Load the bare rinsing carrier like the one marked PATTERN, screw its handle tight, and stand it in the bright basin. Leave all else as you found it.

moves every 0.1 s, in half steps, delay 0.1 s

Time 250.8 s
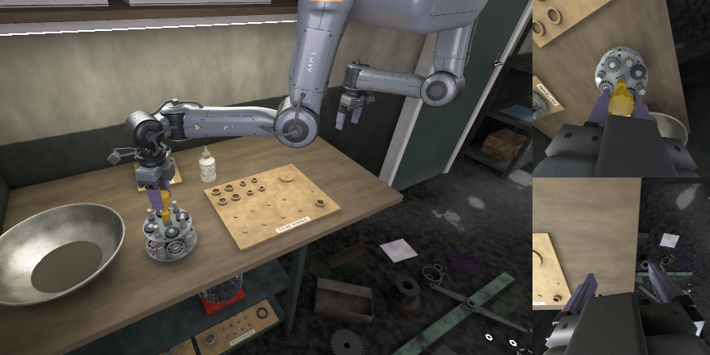C536 R590630526500600500576500565094e632565459 L437631396500600500480500402040e523567398

L500504497499606499500
L500504497500608500500
L500504497499608501500
L498504496499608501500
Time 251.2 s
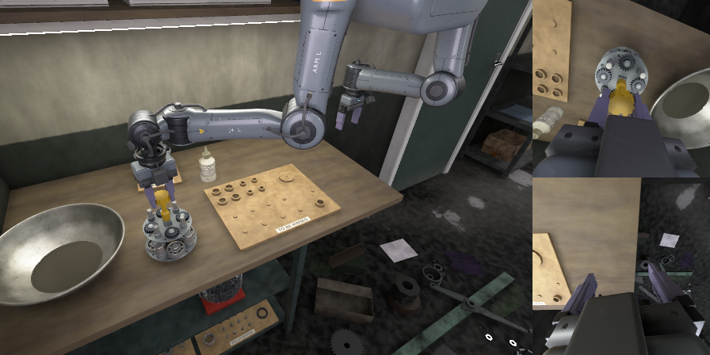C536 R590630526500600500576500565094e632565459 L437631396500600500415500447040e526568397

L498504496499606501500
L498504496499606501500
L498504496499608501500
L497504497499608501500
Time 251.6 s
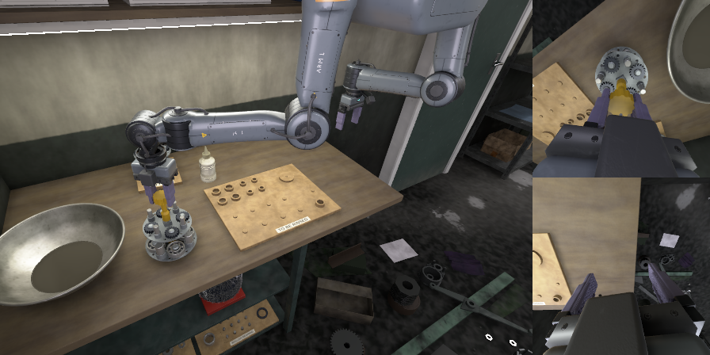C536 R590630526500600500576500565094e632565459 L437631396500600500403500525040e527568396

L497504497499606501500
L497504497500606500500
L497504497500608500500e481498493
L497504497500608500500
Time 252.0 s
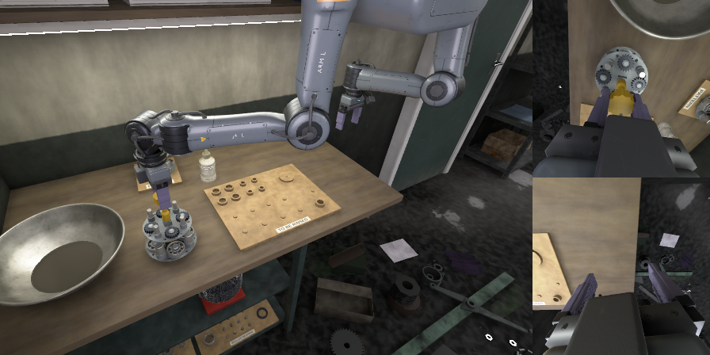C536 R590630526500600500576500565094e632565459 L437631396500600500452500588040e527568396

L496504499499608501500
L496504499499606501500
L496504499500606500500
L496504499500608500500
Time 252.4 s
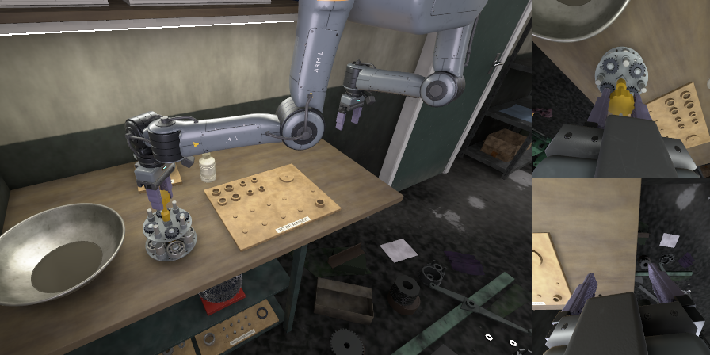C536 R590631526500600500576500565094e632565459 L437631396500600500532500595040e522567395

L497504500500608500500
L497504500501606501500
L497504500501608501500e484498482
L497504500500608500500e497500489
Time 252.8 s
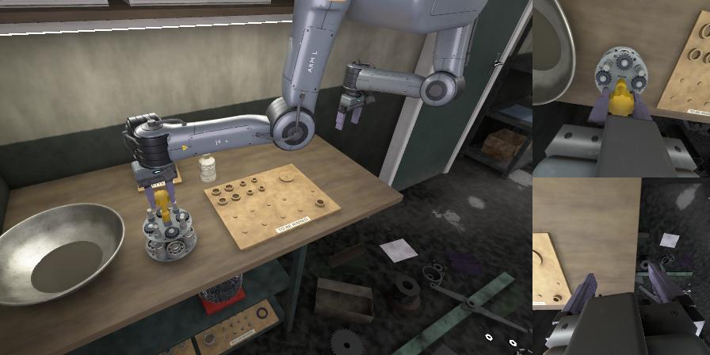C536 R590631526500600500576500565094e632565459 L437631395500600500591500542040e517567393

L497504500500606500500e501500493
L497504500500606500500e498500490
L499504501500608500500e497500489
L500504500500608500500e498500490
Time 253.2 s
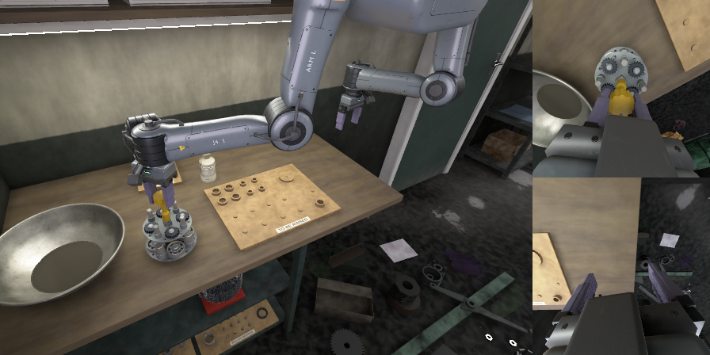C536 R590631526500600500576500565094e632565459 L437631395501600500593500463040e516567392

L500504500500608500500e501502493
L500504500500608500500e503502494
L500504500500606500510e503500494
L500504500500606500509e500500492
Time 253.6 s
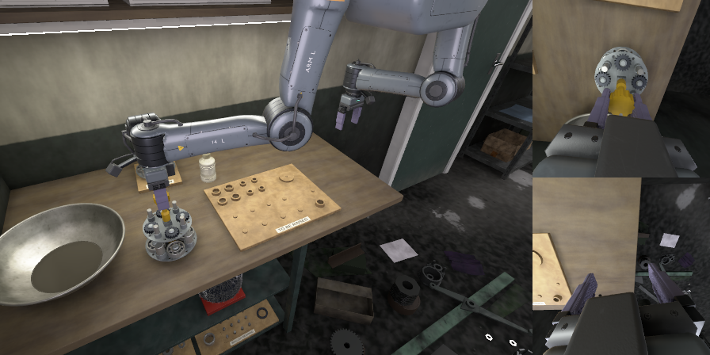C536 R590631526500600500576500565094e632565459 L437631395500600500536500407040e516567392

L500504500500592500500e500500492
L499504499500518500500
L499500499500436500500
L501500501500400500500
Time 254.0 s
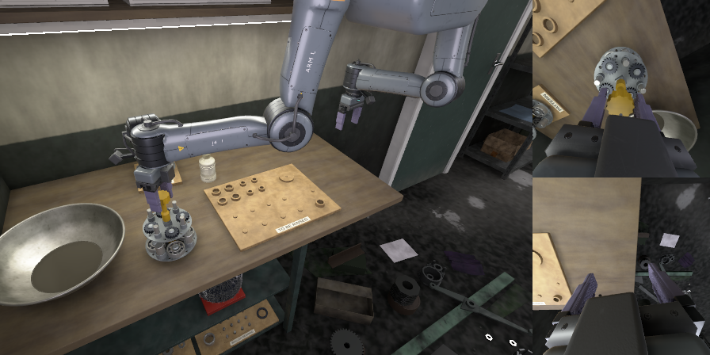C536 R590631526500600500576500565094e632565459 L437631395500600500484500401050e517567391

L501500501500394500500
L500500500499394501500
L500498500499394501500
L500500500500394500500
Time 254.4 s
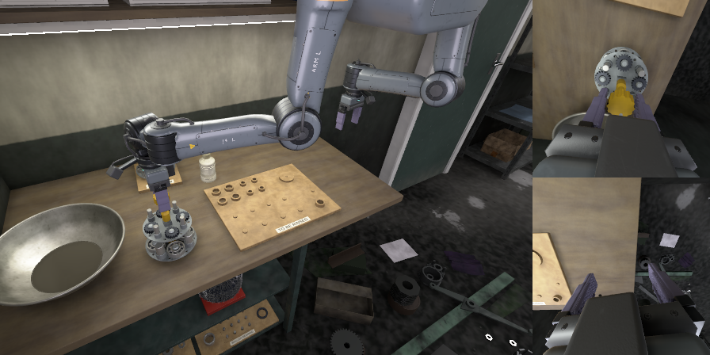C536 R590630526500600500576500565094e632565459 L437631395500600500560500420049e522567395

L500500500500396500500
L500500500499396501500
L500500500499394501500
L500500500500394500500
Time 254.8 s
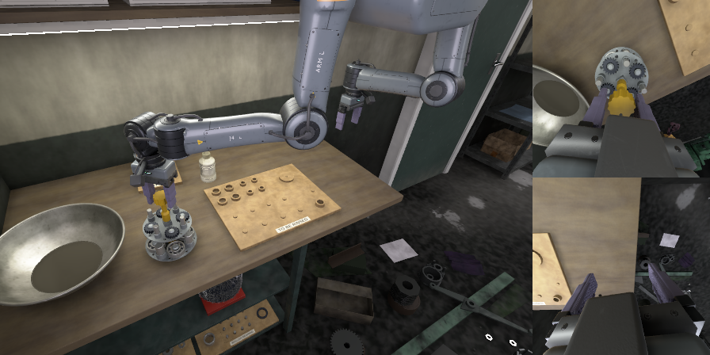C536 R590630526500600500576500565094e632565459 L437631395500600500599500488049e526567396

L500500500500396500500
L500500500500396500500
L500500500500394500500
L500500500500394500500
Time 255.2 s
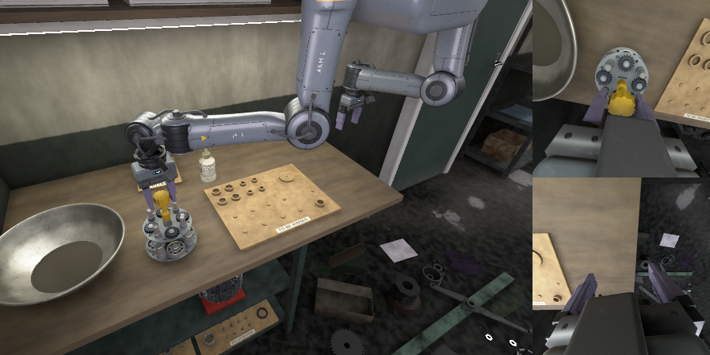C536 R590630526500600500576500565094e632565459 L437631395500600500577500564049e527567397

L499500499500394500500
L499500499500396500500
L500498500500396500500
L500500500500394500500
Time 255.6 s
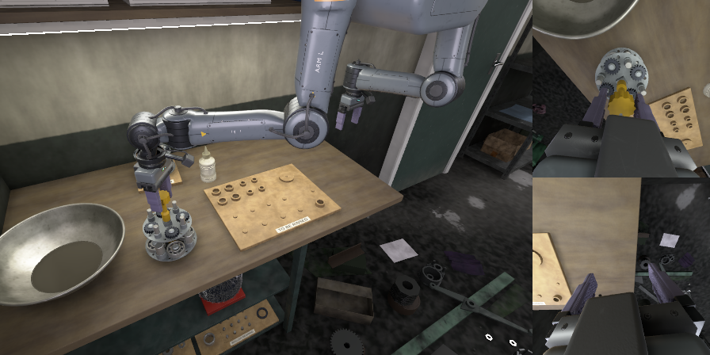C536 R590630526500600500576500565094e632565459 L437631395500600500505500600049e526567397

L500500500500394500500
L500500500500396500500e476498505
L500500500499396499500
L500500500499394499500
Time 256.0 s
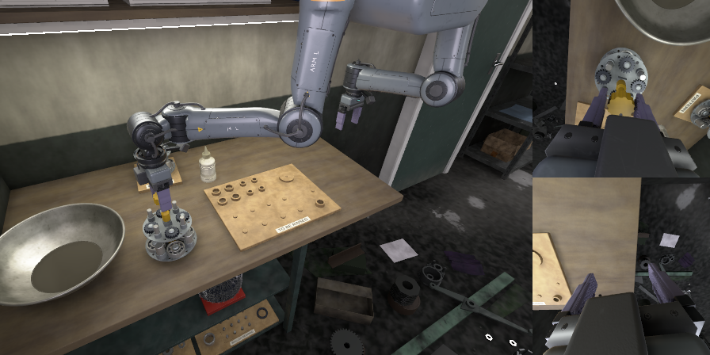C536 R590631526500600500576500565094e632565459 L437631395500600500431499572049e523567398

L500500500500394500500
L500500500500396500500
L500498500500396500500e482498508
L501500499500394500500e496500499
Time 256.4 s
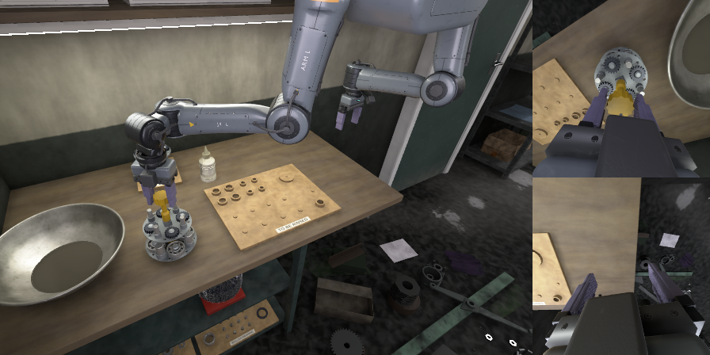C536 R590630526500600500576500565094e632565459 L437631396500600500400500499049e517567401

L501500499500394500500e501500496
L500500500500394500500e499500499
L497500500500394500500e497498500
L500500500500394500500e500500500
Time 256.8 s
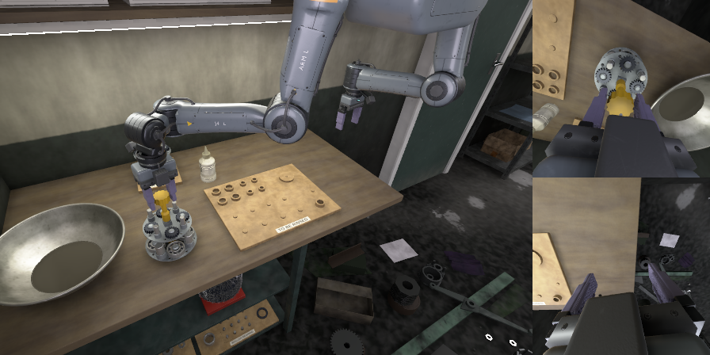C536 R590630526500600500576500565094e632565459 L437631395500600500432500426049e516567401

L501500499500394500460e501500499
L500500500500394500460e501500499
L499500501500402500460e499500501
L500500500500440500500
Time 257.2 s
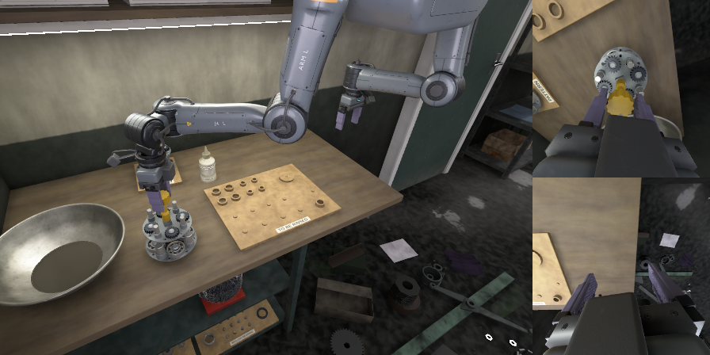C536 R590630526500600500576500565094e632565459 L437631395500600500507500400049e516567400

L500500500500480500500
L501500499500496500490
L500500500500500500490
L500500500500500500490
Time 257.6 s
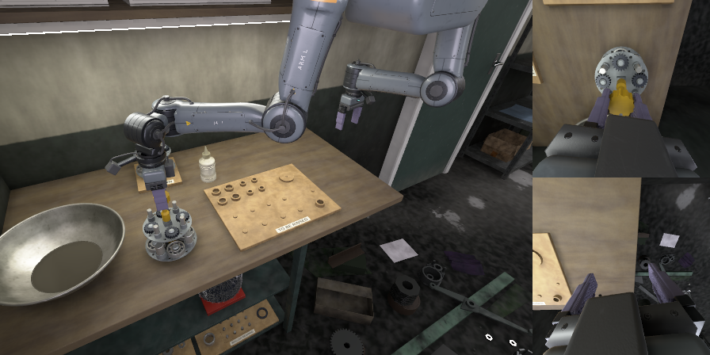C536 R590630526500600500576500565094e632565459 L437631396500600500534500406040e516567401

hold
hold
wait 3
L501502499500546500500
L501502499500592500500
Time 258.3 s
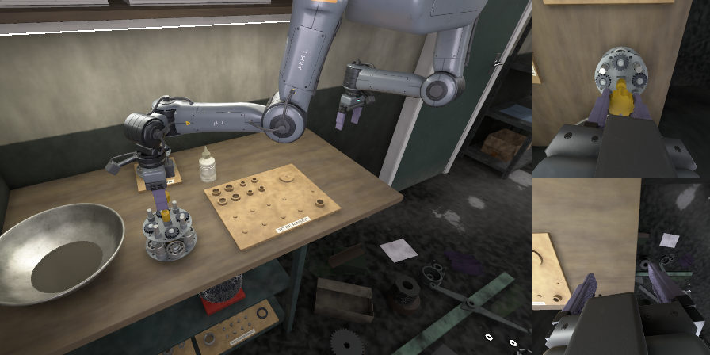C536 R590630526500600500576500565094e632565459 L437631396500600500534500406040e516567401

L501504499500606500500
L501504499500606500500
L501504499499606499500
L500504497499608499500
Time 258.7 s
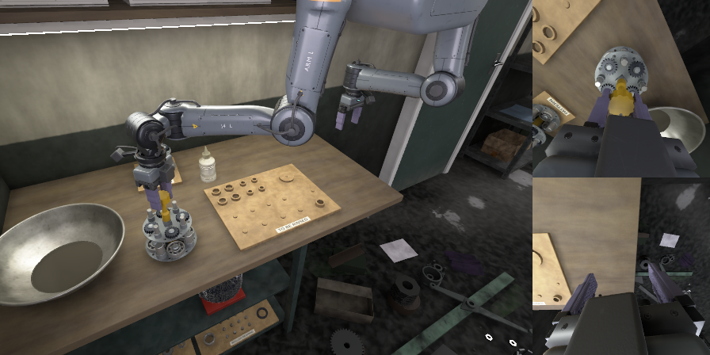C536 R590630526500600500576500565094e632565459 L437631396500600500461500408040e521567399

L500504497500608500500
L500504497500608500500
L498504496499608501500
L498504496499606501500
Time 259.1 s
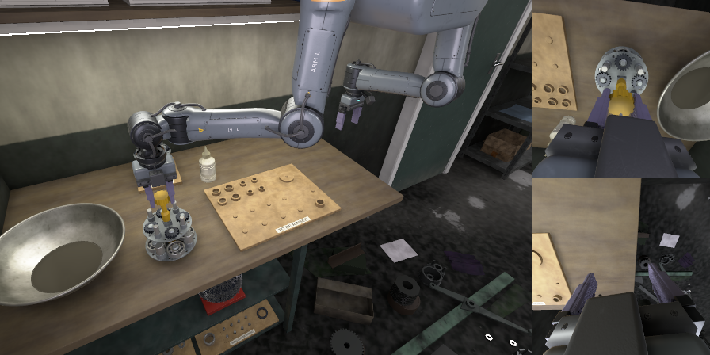C536 R590630526500600500576500565094e632565459 L437631396500600500406500465040e525568397

L498504496499606501500
L498504496499608501500
L498504496499608501500
L496504496499608501500
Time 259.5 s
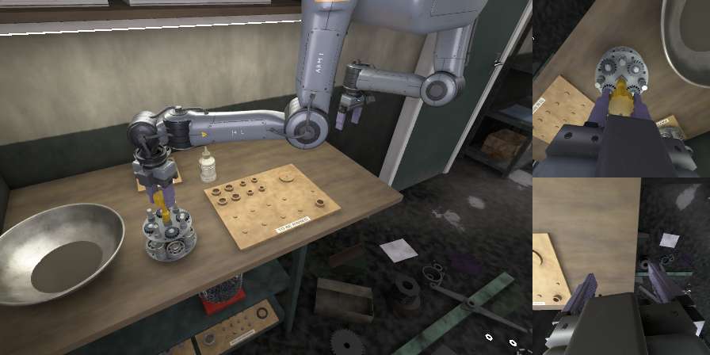C536 R590630526500600500576500565094e632565459 L437631396500600500410500545040e527568397

L496504496499606501500
L496504496499606501500
L496504496499608501500
L496504499500608503500
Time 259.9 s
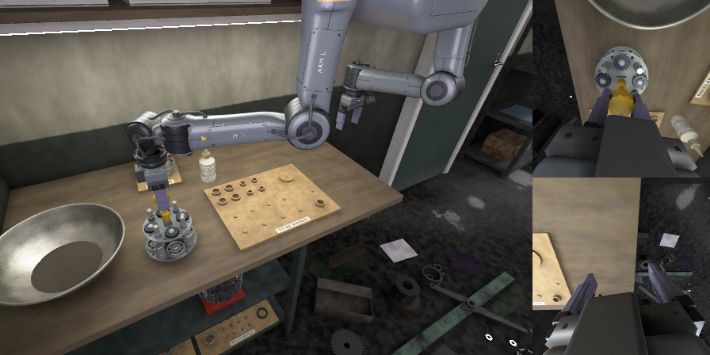C536 R590630526500600500576500565094e632565459 L437631396501600500471500596040e527568396

L496504499500608503500
L496504499500608500500e476498488
L496504499500606500500
L496504499500608500500
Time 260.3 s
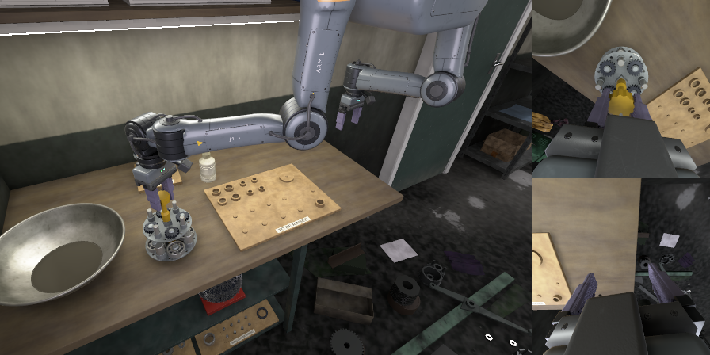C536 R590630526500600500576500565094e632565459 L437631395500600500550500586040e524567395

L497504500500608500500
L497504500500606500500
L497504500500606500500
L497504500500608500500e480498478
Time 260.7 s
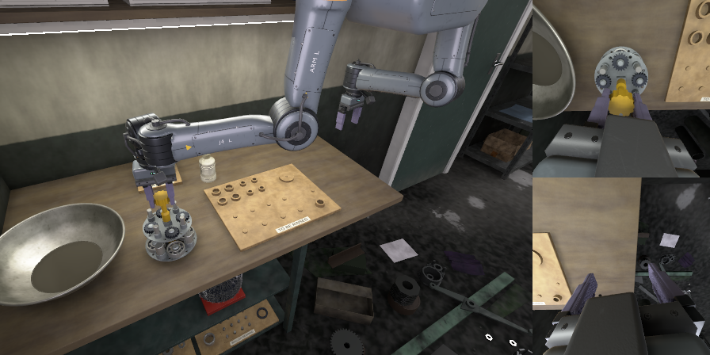C536 R590631526500600500576500565094e632565459 L437631395500600500597500523040e519567393

L499504501500608500500e494500486
L499504501500608500500e500500492
L499504501500608500500e501500493
L500504500500608500500e500500492
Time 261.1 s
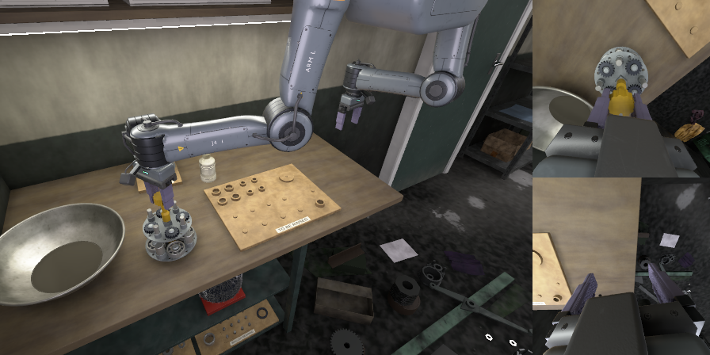C536 R590630526500600500576500565094e632565459 L437631395501600500583500444040e516566391

L500504500500606500500e498500490
L500504500500606500510e500500492
L500504500500608500509e501500493
L500504500500594500500e504502496
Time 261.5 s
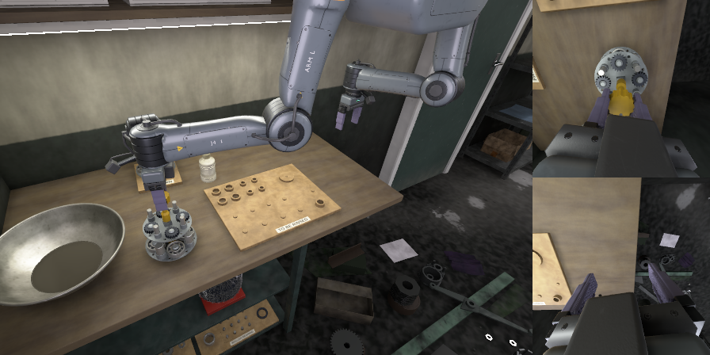C536 R590630526500600500576500565094e632565459 L437631396500600500517500401040e516566391

L501504499500518500500
L501504499500436500500
L500500500500400500500
L499498501501394501500
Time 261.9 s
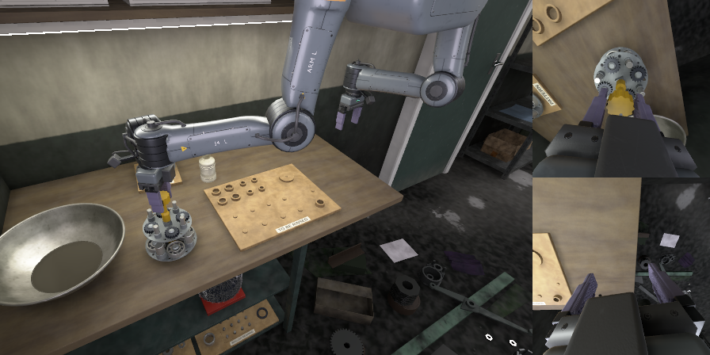C536 R590631526500600500576500565094e632565459 L437632395501600500503500400049e518567392

L499500501499394501500
L501500499499396501500
L501500499500396500500
L500500500500394500500
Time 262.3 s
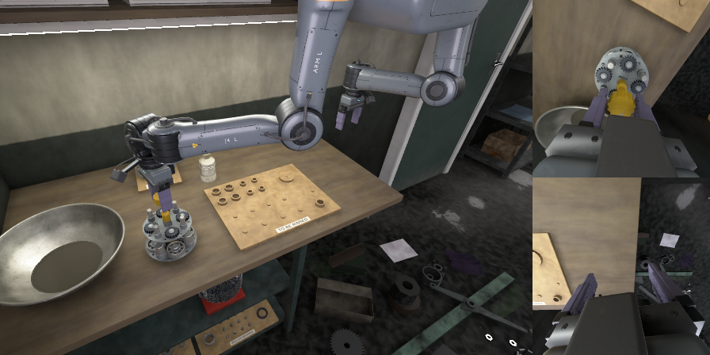C536 R590630526500600500576500565094e632565459 L437632395500600500575500433049e523567395

L499498501500394500500
L500500500500394500500
L500502500500396500500
L500500500500396500500
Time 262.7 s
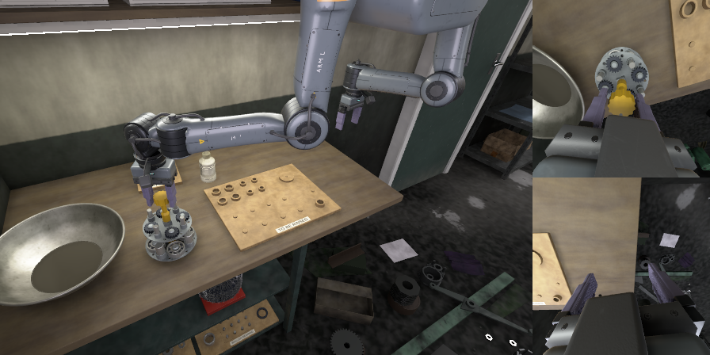C536 R590630526500600500576500565094e632565459 L437632395500600501600500509049e526568396

L500498500500394500500
L500500500499394499500
L500500500499394499500
L499500499500396500500
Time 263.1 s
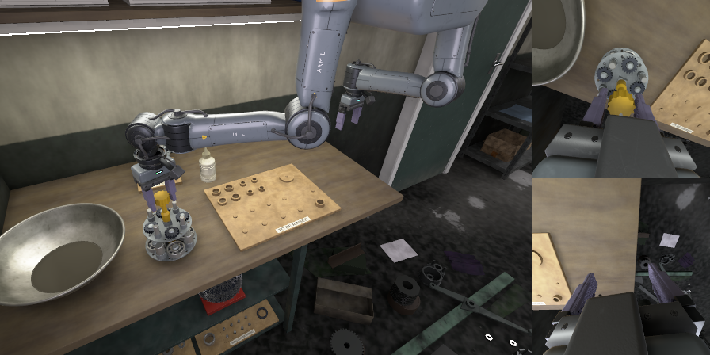C536 R590630526500600500576500565094e632565459 L437632396500600500561500579049e527568397

L500500500500396500500
L500500500500394500500
L500500500500394500500
L500500500500394500500
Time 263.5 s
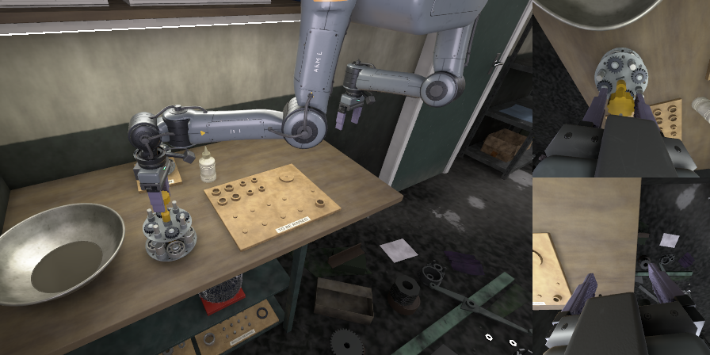C536 R590630526500600500576500565094e632565459 L437632395500600500485500599049e526568397

L500500500500396500500
L499500499499396499500
L499500499499394499500
L500498500500394500500e471496514
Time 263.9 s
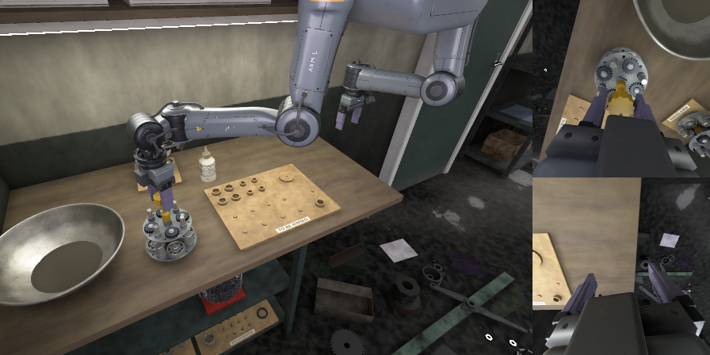C536 R590630526500600500576500565094e632565459 L437632395500600500418500557049e522567398

L501500501500396500500
L500500500500396500500e478496512
L500500500500396500500e490500502
L501500499500394500500e498500496
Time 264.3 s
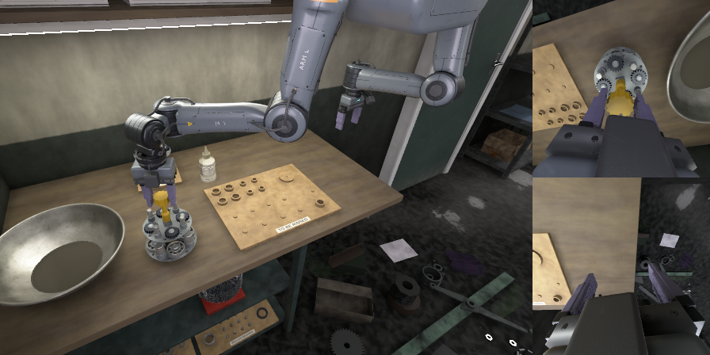C536 R590630526500600500576500565094e632565459 L437631396500600500402500479049e516567402

L500500500500394500500e501500496
L500500500500394500500e500498497
L500500500500394500500e501498499
L500500500500394500460e500498500
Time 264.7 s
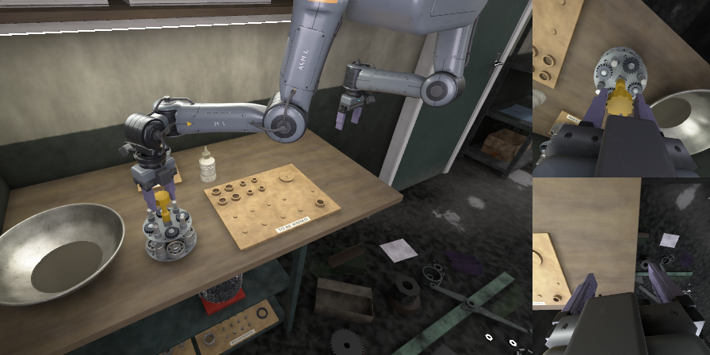C536 R590630526500600500576500565094e632565459 L437631395500600500449500414049e516567401

L500500500500394500460e499500501
L500500500500402500460e499500501
L500500500500440500500
L500500500500478500460
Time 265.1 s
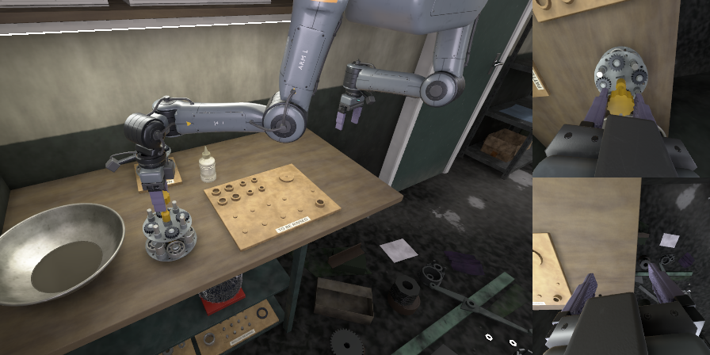C536 R590630526500600500576500565094e632565459 L437631395500600500525500403040e516567401

hold
hold
hold
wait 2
L500502500500546500500
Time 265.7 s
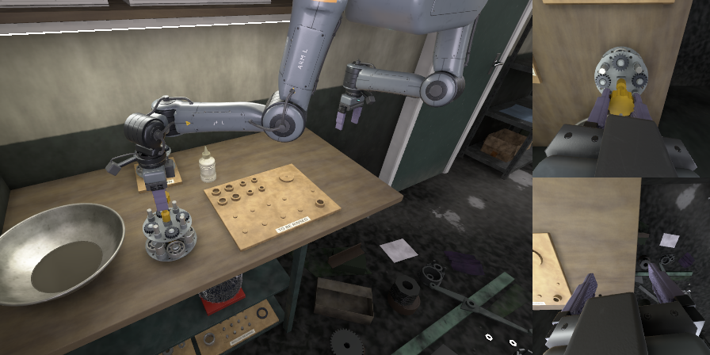C536 R590630526500600500576500565094e632565459 L437631396500600500534500406040e515566402

L500504500500592500500
L501504499500606500500
L501506499500606500500
L500508497499608499500
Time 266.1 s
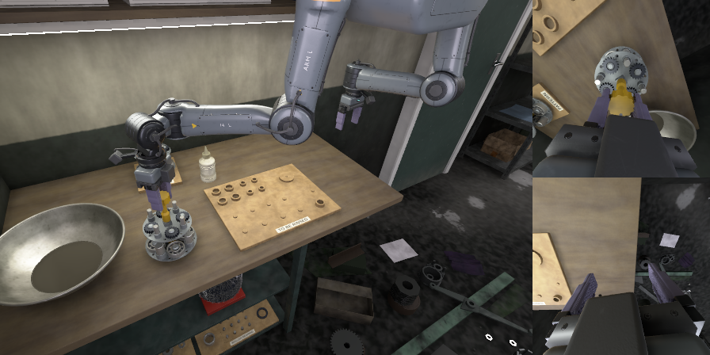C536 R590630526500600500576500565094e632565459 L437631396500600500471500404040e520567400

L500508497499608499500
L500510497500608500500
L500510497500608500500
L500510497499608501500
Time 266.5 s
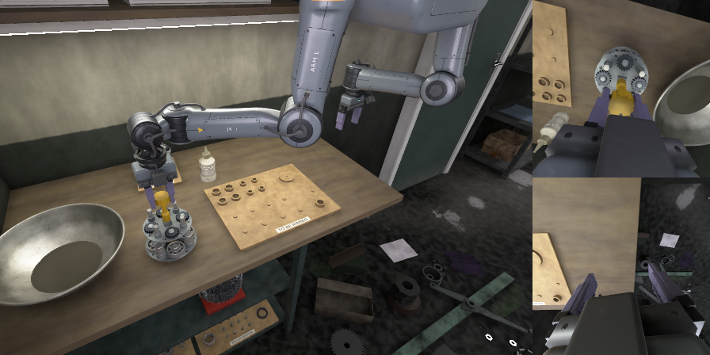C536 R590631526500600500576500565094e632565459 L437631396500600500410500456040e524567398

L498510496499606501500
L498510496499606501500
L498510496499608501500
L498510496499608501500
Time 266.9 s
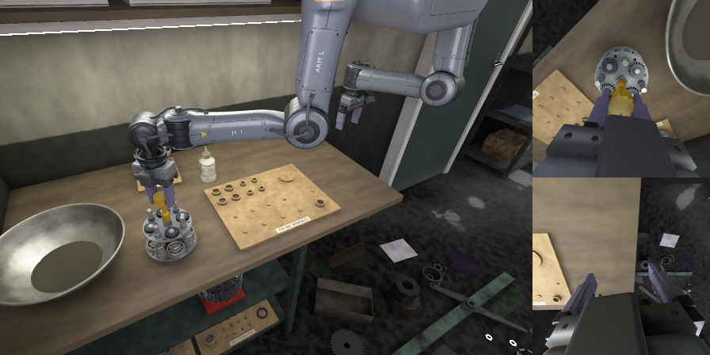C536 R590631526500600500576500565094e632565459 L437632396500600500406500535040e527567397

L497510497499608501500
L496510496499606501500
L496510496500606500500
L497510497500608500500
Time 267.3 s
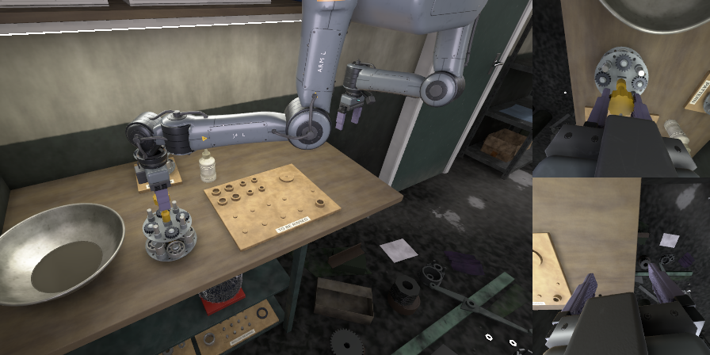C536 R590631526500600500576500565094e632565459 L437632396500600500462500592040e527567396

L497510497500608500500
L496510499499608501500e478500485
L496510499499608501500e474500481
L496510499500606500500e474498478
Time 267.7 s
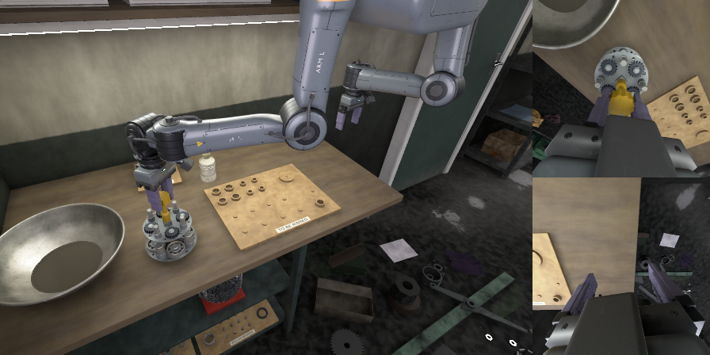C536 R590631526500600500576500565094e632565459 L437632395500600500542500591040e525568396

L496510499500606500500
L497510500499608501500
L497508500499608501500
L497508500499606501500
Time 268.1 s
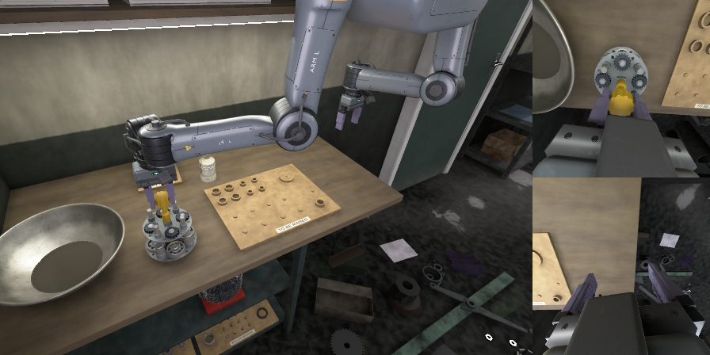C536 R590631526500600500576500565094e632565459 L437632395500600500595499532040e519567393

L497508500499606501500e485498472
L497508500500608500500e495500482
L499508501500608500500e498498479
L500508500500608500500e499498480
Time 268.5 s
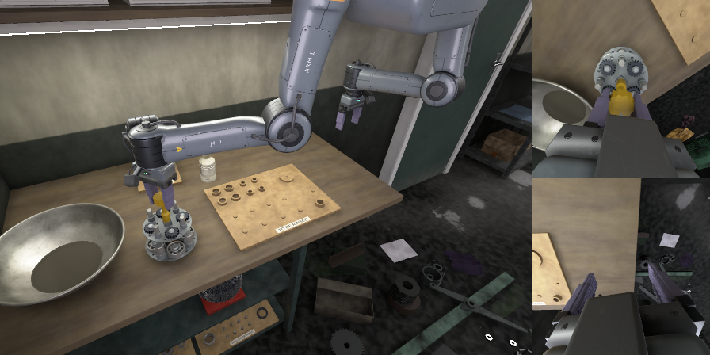C536 R590630526500600500576500565094e632565459 L437632395501600500588500453040e515567391

L500508500500606500500e502500486
L500508500500606500500e504500487
L500508500500608500510e501500487
L500508500500608500509e501500487
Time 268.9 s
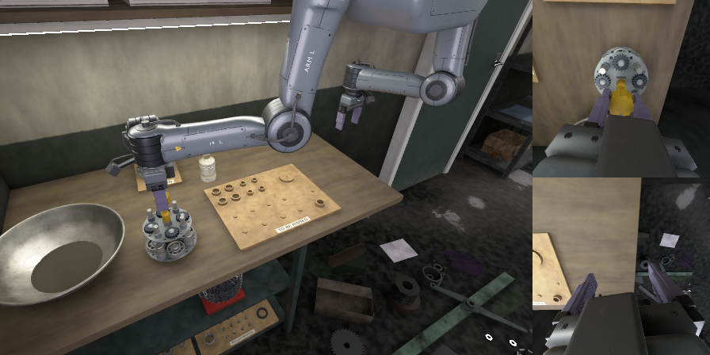C536 R590631526500600500576500565094e632565459 L437632395500600500526500404040e515566390

L500508500500592500500e504500490
L501508499500516500500e516502501
L500506497500436500500e524504512
L500500500500402500500
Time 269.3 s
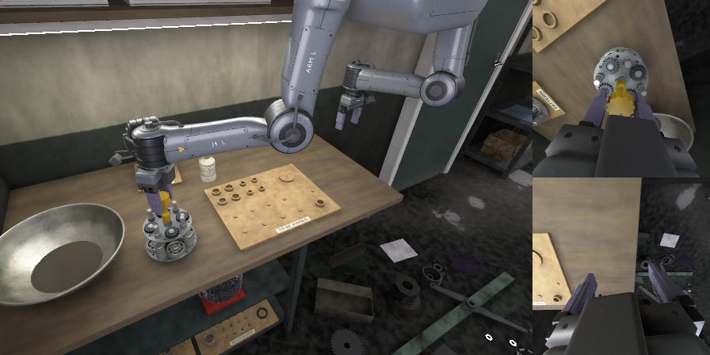C536 R590631526500600500576500565094e632565459 L437633395501600500493500400049e517567390

L499500501501394501500
L500500500499394501500
L501498499499394501500
L500500500500394500500
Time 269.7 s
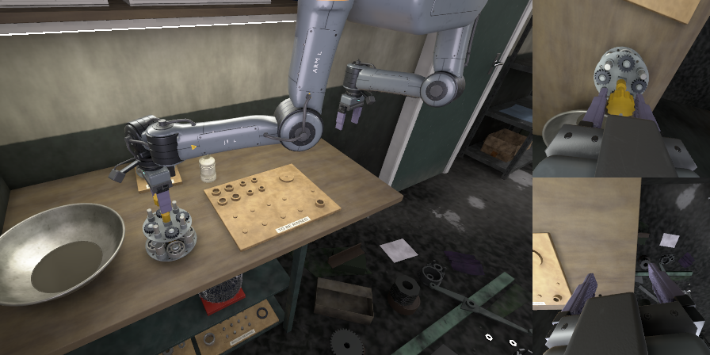C536 R590630526500600500576500565094e632565459 L437633395500600500568500426049e522567394

L499500501500396500500
L499500501500396500500
L500500500500394500500
L500498500499394501500
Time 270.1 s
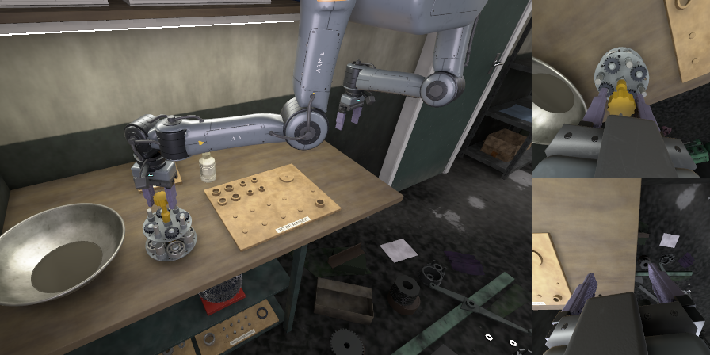C536 R590630526500600500576500565094e632565459 L437633395500600501600500499049e525567396

L500498500499396501500
L500500500500396500500
L500500500500394500500
L500500500500394500500
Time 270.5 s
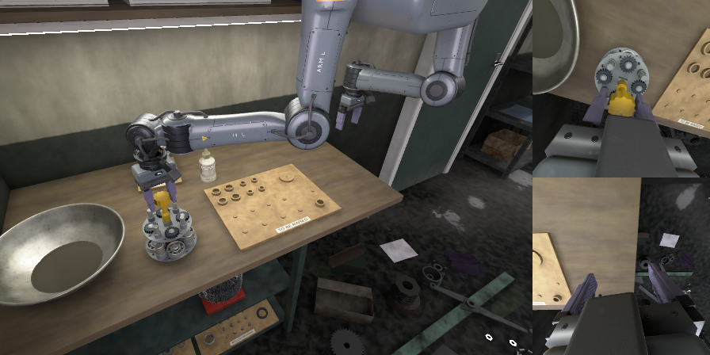C536 R590630526500600500576500565094e632565459 L437632395500600500569500572049e527568397

L501500499500396500500
L499500499500396500500
L499500499500394500500
L500500500500394500500
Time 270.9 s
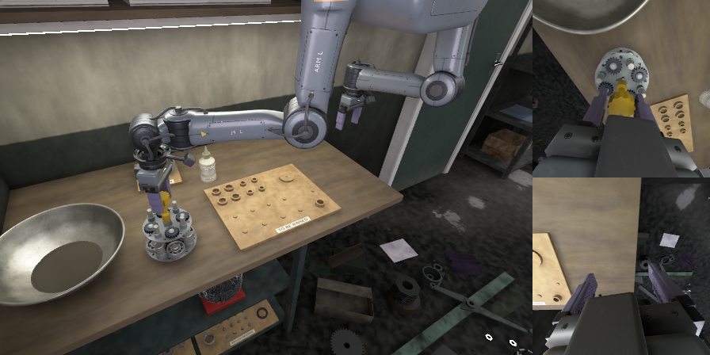C536 R590630526500600500576500565094e632565459 L437632395500600500495500600049e526568397

L500500500500394500500
L499500501500394500500
L500498500500396500500
L500498500500396500500
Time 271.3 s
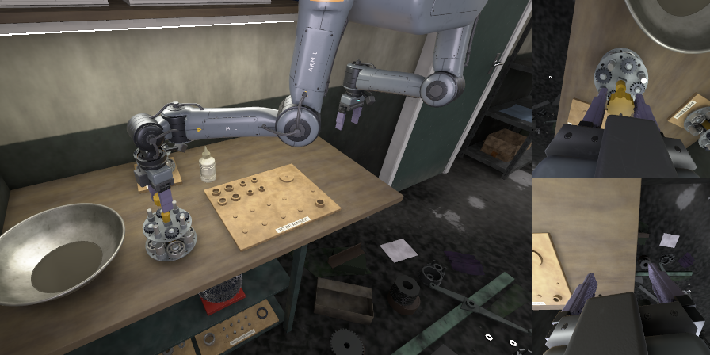C536 R590630526500600500576500565094e632565459 L437632395500600500424500564049e523567399

L500500500500394500500
L500500500501394499500
L500500500501394499500
L500500500499396499500e487498505
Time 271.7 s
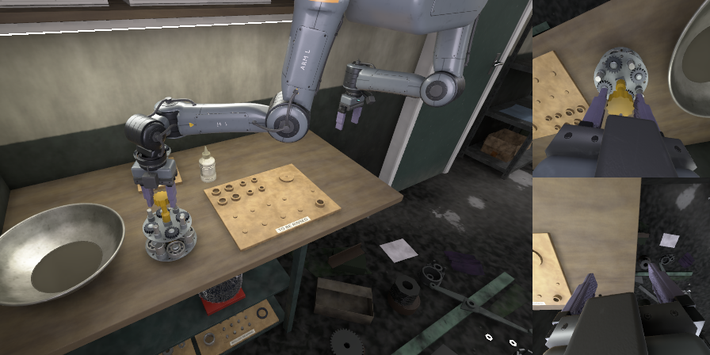C536 R590630526500600500576500565094e632565459 L437632395500600500401500488049e517567402

L500500500499396499500e501502493
L503500497500394500500e503502494
L500500500500394500500e503502497
L500500500500394500500e503500497
